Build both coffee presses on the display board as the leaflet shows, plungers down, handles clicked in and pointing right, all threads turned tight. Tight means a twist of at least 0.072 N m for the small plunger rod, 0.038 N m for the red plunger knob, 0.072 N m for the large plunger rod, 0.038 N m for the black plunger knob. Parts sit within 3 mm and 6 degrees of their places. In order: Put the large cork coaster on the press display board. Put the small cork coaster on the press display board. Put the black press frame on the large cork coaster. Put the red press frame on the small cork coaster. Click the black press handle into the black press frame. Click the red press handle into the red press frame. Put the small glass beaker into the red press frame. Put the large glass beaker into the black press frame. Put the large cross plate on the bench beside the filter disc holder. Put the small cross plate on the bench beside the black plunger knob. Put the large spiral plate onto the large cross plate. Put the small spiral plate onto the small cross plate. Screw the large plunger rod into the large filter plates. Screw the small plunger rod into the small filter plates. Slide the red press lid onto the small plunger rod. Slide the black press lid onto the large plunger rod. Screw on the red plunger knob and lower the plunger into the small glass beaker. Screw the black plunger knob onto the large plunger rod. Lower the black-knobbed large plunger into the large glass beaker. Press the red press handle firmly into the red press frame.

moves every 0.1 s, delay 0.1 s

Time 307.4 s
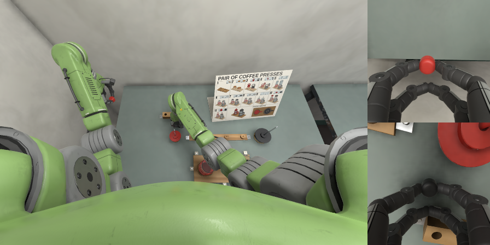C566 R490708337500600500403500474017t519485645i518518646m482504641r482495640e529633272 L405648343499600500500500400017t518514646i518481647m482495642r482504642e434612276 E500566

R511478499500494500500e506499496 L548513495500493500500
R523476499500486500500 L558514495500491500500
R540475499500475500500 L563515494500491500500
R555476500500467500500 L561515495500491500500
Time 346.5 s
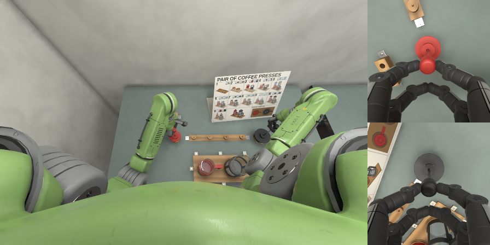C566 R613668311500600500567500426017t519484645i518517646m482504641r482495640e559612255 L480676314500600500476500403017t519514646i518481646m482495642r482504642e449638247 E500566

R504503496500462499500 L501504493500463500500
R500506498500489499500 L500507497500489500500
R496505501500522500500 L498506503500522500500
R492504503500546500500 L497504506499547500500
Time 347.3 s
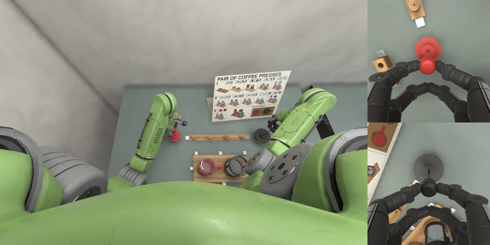C566 R613668312501600501552500415017t519485645i518517645m482504641r482495640e560613256 L480677315501600500458501409017t519514646i518481646m482495642r482504642e450638249 E500566

R498503508499563501500 L506504505500563501500
R500503508499563501500e506506508 L507504504500563501500
R502503508500563501500 L508504502500563500500
R504503507500562501500 L508504500500562500500
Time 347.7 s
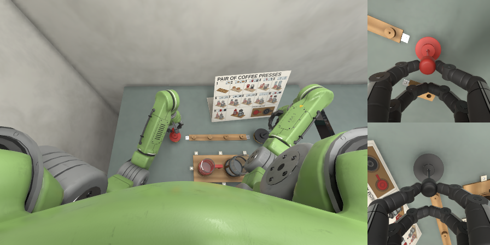C566 R613669316501600500468500405017t519484645i518517645m482504641r482495640e561617259 L483677318501600499403500474017t519514646i518481646m482495642r482504642e451636251 E500566

R505503505500563501500 L508504498500563500500
R507503503500563501500 L508504496500563500500
R507503501500563501500t498538475i501447457 L507504494500563500500
R507503500500563500500i501447457 L506504492500563500500
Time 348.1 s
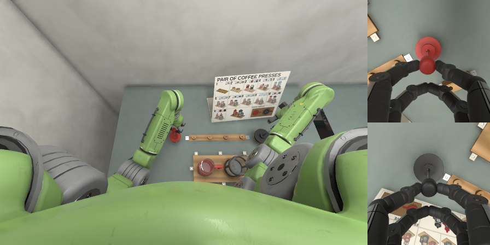C566 R615670318500600500407500463017t519484645i518517645m482504641r482495640e564620262 L486678318500600499418501557017t519514646i518481646m482495642r482504642e452633252 E500566

R507503497500562500500i501447457 L504504491500563499500
R507503495500562501500t501538475i501447457 L502504490500563499500
R506503494500563501500i501447457 L500504490500562499500
R505503493500563500500 L499504490500562499500
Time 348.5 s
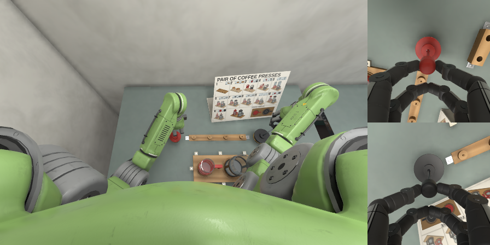C566 R619670318500600500412500547017t517484645i518517645m482504641r482495640e567624264 L489678315499600499490501600017t519514646i518481646m482495642r482504642e452630250 E500566

R502503491500563500500 L496504490500563500500
R500503490500563500500 L494504490500564500500
R499503490500563500500 L492504491499563499500
R497503490500563500500 L491504493499563499500m500536472
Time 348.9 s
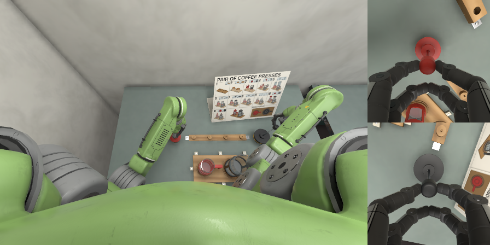C566 R621670315500600500479500598017t518485645i518517645m482504641r482495640e567627263 L488678311499600501570500572017t519514646i518481646m482495642r482504642e449628246 E500566

R495503490500563500500 L490504495499563500500
R493503491500563500500 L490504497500563500500
R491503493500563501500e494508494 L489504499499563500500
R490503494500563501500e494506494 L489504501499563500500
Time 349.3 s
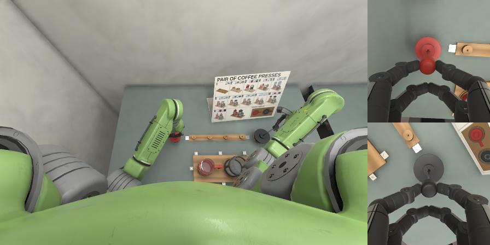C566 R620670311500600501562499579017t518485645i518517645m482504641r482495640e566631261 L485678310499600501600501493017t519514646i518481646m482495642r482504642e447624243 E500566

R489503496499563500500e494507495 L490504503499563500500
R490503498499559500500e494509497 L492504504499559500500
R492503499499538500500e497506498 L494504503499538500500
R496503499499516500500e498502499 L497504501499516500500
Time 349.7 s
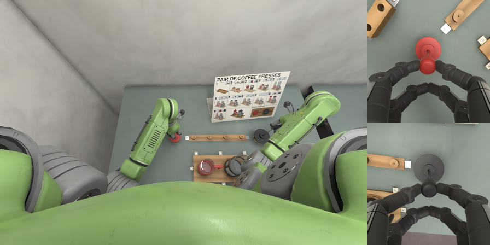C566 R617670310501600501600499506017t518485645i518517645m482504641r482495640e564634260 L481678311500600501560501420017t519514646i518481646m482495642r482504642e447621242 E500566

hold
R498503499500501501500
R498503500500501501500 L499504499499501501500
hold
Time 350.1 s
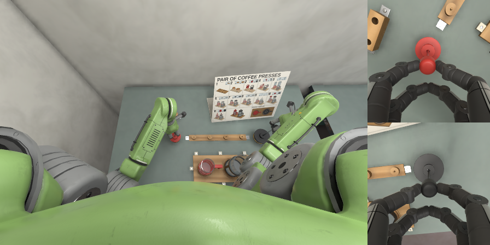C566 R616670309501600501600499492017t518485645i518517645m482504641r482495640e564634259 L481678311501600501549500413017t519514646i518481646m482495642r482504642e447620242 E500566

hold
R498499499 L499500499
R498495499499497500500 L500496498500497500500
R502495500499477500500 L502496497500477500500
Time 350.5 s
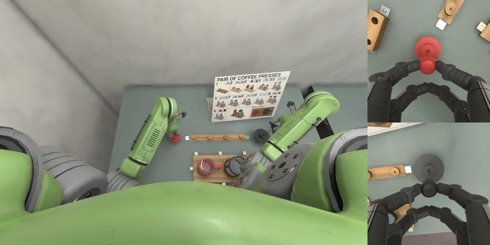C566 R616670309500600501600500492017t518484645i518517646m482504641r482495640e564634259 L481678311500600500549500413017t519514646i518481646m482495642r482504642e447620242 E500566

R506497500500454500500 L505497495500454501500
R508498501500441500500 L507498494500442501500
R508498502501439500500 L508499495500439500500
R507498504500439500500 L508500498500438500500
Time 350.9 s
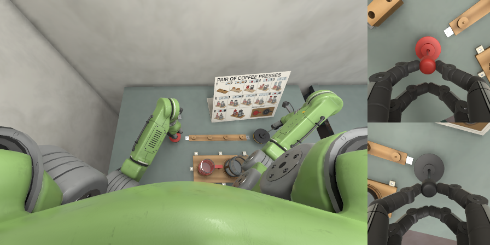C566 R618669309500600500590500544017t518484645i518517646m482504641r482495640e565631259 L483677309499600500586501449017t519514646i518481646m482495642r482504642e447622241 E500566

R505499506500439500500 L508500500500438500500
R503499508500438500500 L508499503501438500500
R501499508501438500500 L507499504501438500500
R499499508501439500500 L506499505500439500500
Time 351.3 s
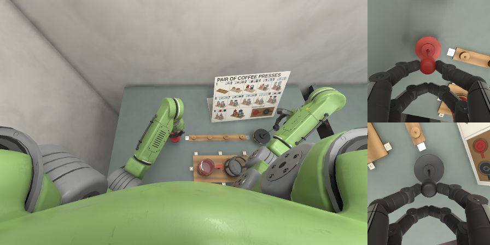C566 R620669312499600500525501597017t518484645i518517646m482504641r482495640e567627262 L486677310499600500594501534017t519514646i518481646m482495642r482504642e448626244 E500566

R497498507501439500500 L504499506500439500500
R496498507500439500500 L502499507500439500500
R494498507500439500500 L501500508500439500500
R492499505500439500500 L499500508501439500500
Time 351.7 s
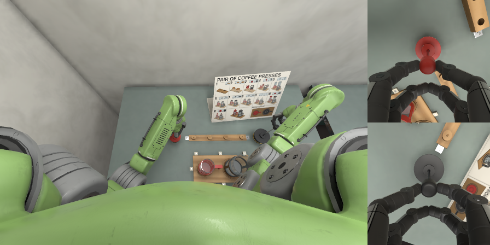C566 R620669316499600500442500581017t518484645i518517646m482504641r482495640e567624263 L488677312499600499535501594017t519514646i518481646m482495642r482504642e450629248 E500566

R491499503501439500500 L497500508501439500500
R490499502501439500500 L494499507500439500500i501551464
R489499500500438500500 L492499506500438500500i501551464
R490498497500439500500 L491499505500439500500i501551464
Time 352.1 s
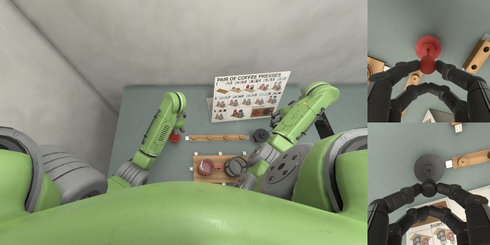C566 R617669318499600500400500508017t518484645i518517646m482504641r482495640e565621262 L488677316500600499451500587017t519514646i518481646m482495642r482504642e452633250 E500566

R490498496501438500500 L491499503500438500500i501551464m500536473
R491499494501438500500 L490499501500439500500i501551464
R492499492500439500500 L490500499500439500500i501551464
R494498491500439500500e493482492 L490500497500439501500t499465479i501550464e499505499
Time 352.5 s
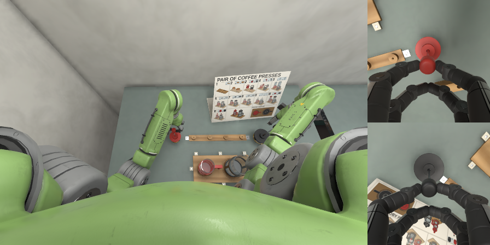C566 R613669317500600500430500429017t518484645i518517646m482504641r482495640e562618260 L484677318501600499402501519017t519514646i518481646m482495642r482504642e452636251 E500566

R496499490500439500500 L491499495500438501500i501550464r500464472e498507496
R498499490500439500500 L492499493500438500500i502550464m500535473e497507494
R500499490500439500500e496500494 L493500492500439500500i502550464e498504497
R502498490501438500500e498504495 L495499491500439500500i501550465e499500498
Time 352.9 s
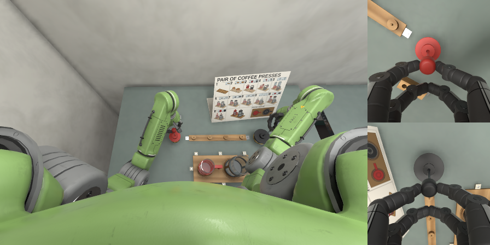C566 R612669313500600499508499400017t518484645i518517646m482504641r482495640e560612257 L481677316500600500422500437017t518514646i518481646m482495642r482504642e451638250 E500566

R504499491501439500500e499502496 L497500490500439500500i501550465r500465472e498499496
R505499492500439500500 L499500489501439500500i501550465
R506499494500442499500 L500500490501442500500i501550465m500535474
R504503496500462500500 L500504493500463500500
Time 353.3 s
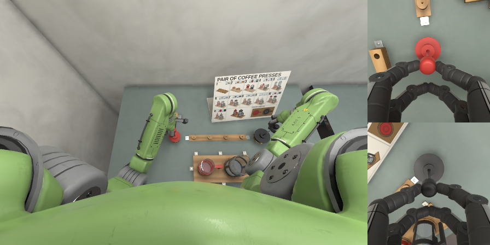C566 R613668310500600500582500442017t518484645i518517646m482504641r482495640e559612255 L480677313500600500497500400017t518514646i518481646m482495642r482504642e449639247 E500566

R501506498500489500500 L500508497500489500500
R496505501500522500500 L499506503500522500500
R492504503500547500500 L497505506500546500500
R492504506500559500500e498508501 L498505508499559500500e499499502
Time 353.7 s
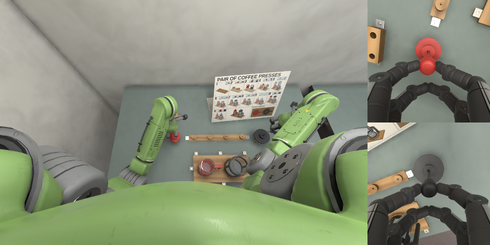C566 R614669310500600500592500461017t518484645i518517645m482504641r482495640e560612256 L480678313500600501519501402017t518514646i518481646m482495642r482504642e449641246 E500566

R494503508499562500500 L501504509499562501500e503498507
R495503509499562501500 L503504509499563501500
R497503510500563501500 L505504508500563501500
R499503509500563501500 L506504506500563500500
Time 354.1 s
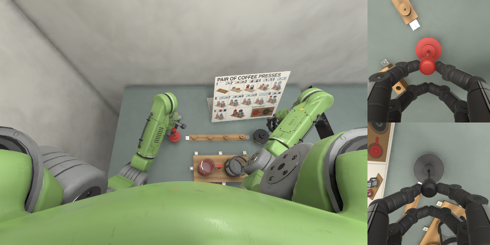C566 R612670313501600500532500405017t518485645i518517645m482504641r482495640e560615257 L481678316501600500439501421017t518514646i518481646m482495642r482504642e451639250 E500566

R501503509500563501500 L508504504500563501500
R503503508499563501500 L508504502500563501500
R505503507499563501500 L509504500500563500500
R506503505500563500500 L509504498500563500500
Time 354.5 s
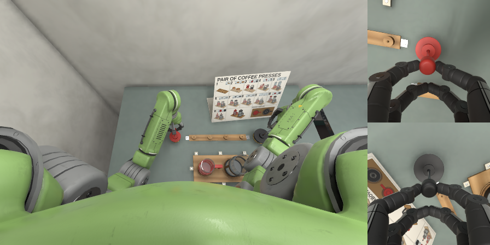C566 R613670317501600500449500414017t518484645i518517645m482504641r482495640e562619260 L484678318500600499400500495017t518514646i518481646m482495642r482504642e452637252 E500566

R507503503500563500500 L508504496501563500500
R508503501500563501500 L507504494500563500500
R508503499500563501500 L506504492500563500500
R508503497500563500500 L504504491500563500500
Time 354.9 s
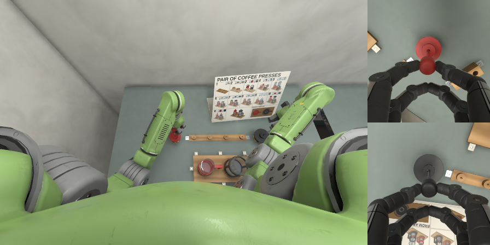C566 R616670318500600499401500484017t518485645i518517645m482504641r482495640e565622263 L487678317500600499431500573017t518514646i518481646m482495642r482504642e452634252 E500566

R507503495500563500500 L503504489500563499500
R506503493500564500500 L500504489500564499500
R505503492500564501500 L498504489500564500500
R503503491500563500500 L496504489500563500500
